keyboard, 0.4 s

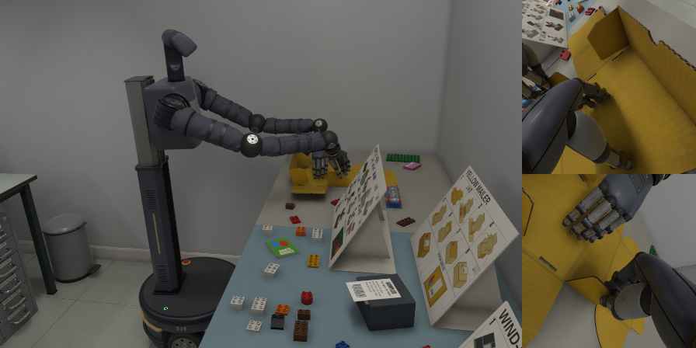R 305 671 1705, 31 95 -5, 16 0 99, 0, tips 15 42 124, 21 53 126, 1 53 125, -13 47 122, -28 49 110. L 224 711 1856, 2 100 -2, 16 2 99, 93, tips 16 9 123, 22 -98 126, 4 -100 124, -13 -100 121, -28 -100 105. Base. Camera 726, -2 36 93, 100 5 0

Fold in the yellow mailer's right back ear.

R> a10 r8 w2 i1 j5 L> x4
